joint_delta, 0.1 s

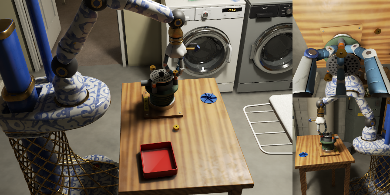R joints 4 26 9 92 -4 63 131, 541 28 989, 0 0 -100, -57 -82 0, 20, tips 0 -17 146, 15 9 146, -17 8 146. Torso joints 507. Base. Camera 410 -1197 1784, -1 80 -61, 100 -3 -4

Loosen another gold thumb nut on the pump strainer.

R551505566499468504253485t500519490i477486485m525488485 B500500500
